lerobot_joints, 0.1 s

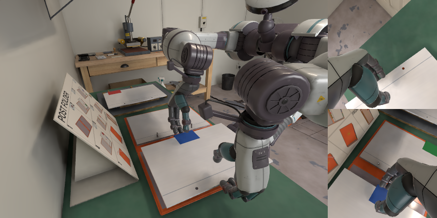R joints 132 10 -94 87 -96 87 -9, 785 189 86, 21 56 -80, 6 -82 -57, 42, tips 21 28 153, 30 88 154, 6 92 155. L joints 126 59 -85 82 94 -96 105, 793 409 85, -13 -65 -75, -8 -75 66, 42, tips 21 -27 153, 30 -89 154, 6 -90 155. Torso joints 287. Base. Camera 1053 632 434, -37 -81 -46, -90 44 -5
{"right_j1.pos": 131.9, "right_j2.pos": 10.1, "right_j3.pos": -94.1, "right_j4.pos": 86.9, "right_j5.pos": -96.0, "right_j6.pos": 87.0, "right_j7.pos": -8.7, "right_grip.pos": 35, "right_thumb_x.pos": 20.8, "right_thumb_y.pos": 27.6, "right_thumb_z.pos": 153.3, "right_index_x.pos": 29.8, "right_index_y.pos": 87.9, "right_index_z.pos": 154.4, "right_middle_x.pos": 5.5, "right_middle_y.pos": 91.6, "right_middle_z.pos": 154.6, "left_j1.pos": 125.6, "left_j2.pos": 59.5, "left_j3.pos": -85.2, "left_j4.pos": 82.2, "left_j5.pos": 94.1, "left_j6.pos": -96.1, "left_j7.pos": 104.7, "left_grip.pos": 35, "left_thumb_x.pos": 21.5, "left_thumb_y.pos": -27.5, "left_thumb_z.pos": 153.1, "left_index_x.pos": 29.9, "left_index_y.pos": -89.0, "left_index_z.pos": 154.5, "left_middle_x.pos": 5.7, "left_middle_y.pos": -90.2, "left_middle_z.pos": 154.5, "t1.pos": 286.8, "forward.pos": 0.0, "left.pos": 0.0, "turn_left.pos": 0.0}

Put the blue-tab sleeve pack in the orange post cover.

{"right_j1.pos": 131.7, "right_j2.pos": 10.6, "right_j3.pos": -93.8, "right_j4.pos": 87.6, "right_j5.pos": -96.1, "right_j6.pos": 86.2, "right_j7.pos": -8.2, "right_grip.pos": 22, "right_thumb_x.pos": 20.8, "right_thumb_y.pos": 27.7, "right_thumb_z.pos": 153.2, "right_index_x.pos": 29.7, "right_index_y.pos": 88.1, "right_index_z.pos": 154.4, "right_middle_x.pos": 6.5, "right_middle_y.pos": 70.6, "right_middle_z.pos": 148.6, "left_j1.pos": 125.3, "left_j2.pos": 59.2, "left_j3.pos": -84.9, "left_j4.pos": 82.9, "left_j5.pos": 94.9, "left_j6.pos": -95.8, "left_j7.pos": 105.4, "left_grip.pos": 22, "left_thumb_x.pos": 21.4, "left_thumb_y.pos": -27.6, "left_thumb_z.pos": 152.7, "left_index_x.pos": 30.0, "left_index_y.pos": -81.4, "left_index_z.pos": 153.6, "left_middle_x.pos": 6.0, "left_middle_y.pos": -78.6, "left_middle_z.pos": 151.6, "t1.pos": 286.8, "forward.pos": 0.0, "left.pos": 0.0, "turn_left.pos": 0.0}
